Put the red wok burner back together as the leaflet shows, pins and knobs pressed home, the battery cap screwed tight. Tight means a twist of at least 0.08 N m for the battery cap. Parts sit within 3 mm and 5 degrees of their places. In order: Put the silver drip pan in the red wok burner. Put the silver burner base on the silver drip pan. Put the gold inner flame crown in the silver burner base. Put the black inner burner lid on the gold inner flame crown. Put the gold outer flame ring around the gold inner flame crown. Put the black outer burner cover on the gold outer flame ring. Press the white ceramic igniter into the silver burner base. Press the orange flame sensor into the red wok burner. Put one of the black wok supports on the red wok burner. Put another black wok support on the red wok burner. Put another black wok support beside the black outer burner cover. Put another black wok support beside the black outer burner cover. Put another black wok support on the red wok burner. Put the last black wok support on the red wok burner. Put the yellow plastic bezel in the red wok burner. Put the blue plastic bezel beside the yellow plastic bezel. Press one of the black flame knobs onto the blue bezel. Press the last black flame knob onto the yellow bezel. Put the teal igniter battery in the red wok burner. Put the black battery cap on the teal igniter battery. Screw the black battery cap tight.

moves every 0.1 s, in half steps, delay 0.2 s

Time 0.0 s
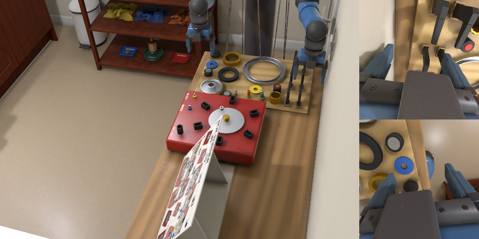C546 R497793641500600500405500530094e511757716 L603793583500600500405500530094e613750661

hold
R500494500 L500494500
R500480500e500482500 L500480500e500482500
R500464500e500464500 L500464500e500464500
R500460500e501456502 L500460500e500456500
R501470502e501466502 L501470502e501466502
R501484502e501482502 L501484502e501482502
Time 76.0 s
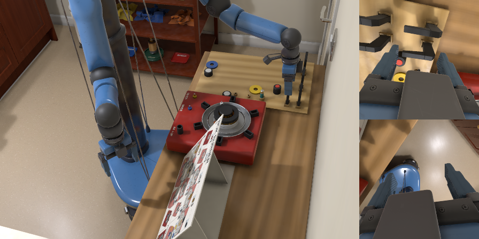C546 R425782475501600495416498445094e407747552 L583796574508600497470500405076e516725625

hold
hold
L498500501502500499460
L500500500502500499460
L500498500500500500460
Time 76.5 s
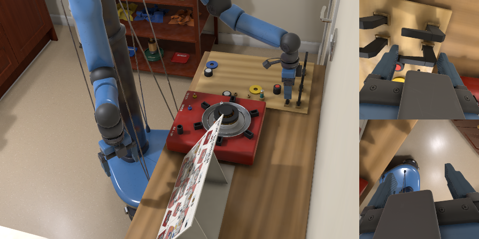C546 R425782475501600495416498445094e407747552 L583799574508600497470500405076e517724624

L500498500
L498500501500500500460
L498500501500500500490
L500496500500500500490
L500470500501500502490
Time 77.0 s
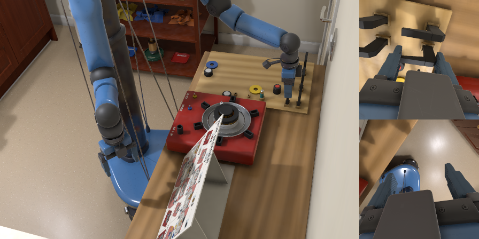C546 R425782475501600495416498445094e407747552 L583799574509600498470500405063e516724624

L495442497
L468432482500510500500
L435436470500522500500
L409444458501530502500
L390452447501536502500
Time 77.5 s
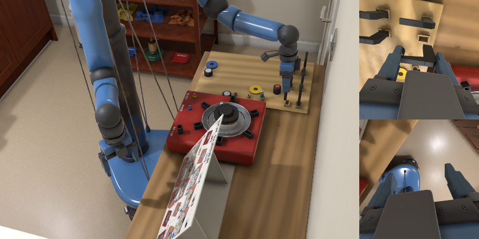C546 R425782475501600495416498445094e407747552 L578788572508600497465500406063e513727625

L384454442501540502500
L385456444500540503500
L385456444500538503500
L385456444498538501500
L385454444497540500500
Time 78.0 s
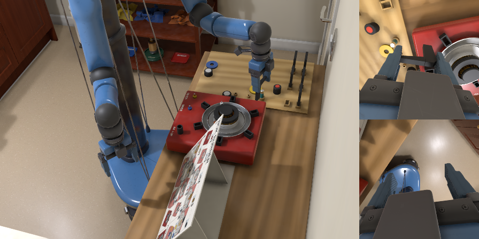C546 R425782475501600495416498445094e407747552 L549775558506600496435501424063e499734623

L382458444497540500500
L381470442496540498500
L383488441496540498500
L386520445500540500500
L397550452504536502500
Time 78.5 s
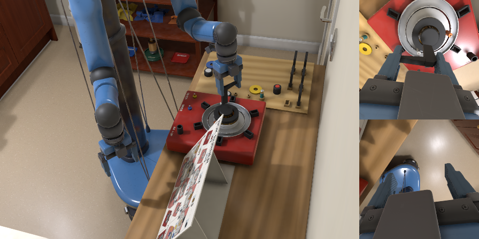C546 R425782475501600495416498445094e407747552 L517765542505599491412500453063e487735617

L420566462504526502500
L446566474501518502500
L474540487498510501500
L493514498
hold
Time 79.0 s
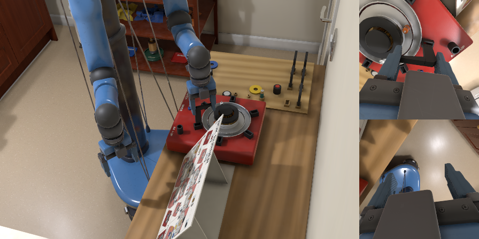C546 R424782475501600495416498445094e407747552 L495779532502600493402501478063e477734613

hold
L501510502
L503522500
L503528500
L501526502
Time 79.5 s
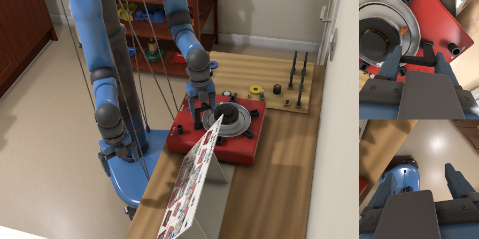C546 R425782475501600495416498445094e407747552 L495781532502600492402500478063e477735613

L500516500
hold
hold
hold
L500504500500500500511
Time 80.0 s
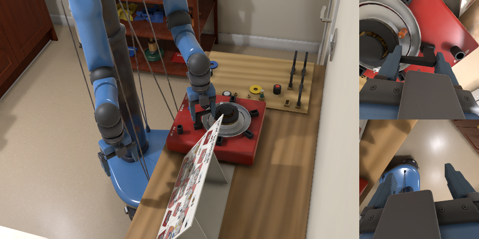C546 R424781475501600495416498445094e407747552 L495785532502600492402500478063e477735614

hold
hold
hold
hold
hold
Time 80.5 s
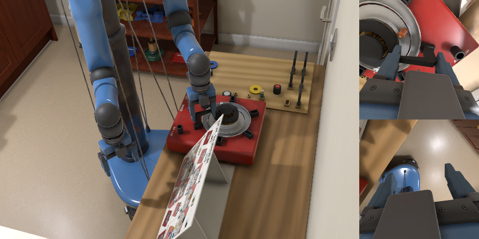C546 R424782475501600495416498445094e407747552 L495786532502600492402500478073e477735614

L498494501
L500470503
L504444505
L527428517498504501500
L555426536497510503500
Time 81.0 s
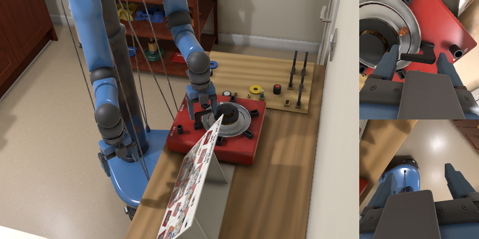C546 R425782475501600495416498445094e407747552 L495782532502600492402500478074e477735614

L582452557496514501500
L602480569493516501500
L610496576493516503500
L610500576491516502500
L606502574493516501500
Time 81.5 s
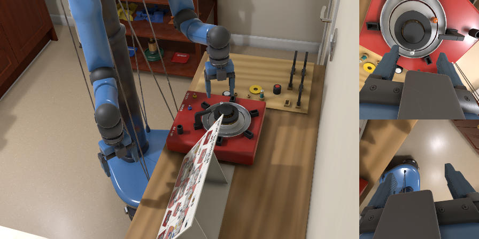C546 R425782475501600495416498445094e407747552 L515769545499599486401498489074e484738620

L605504572493516501500
L606512571492518499500
L608522572492518499500
L605530572492516499500
L603536571492514499500
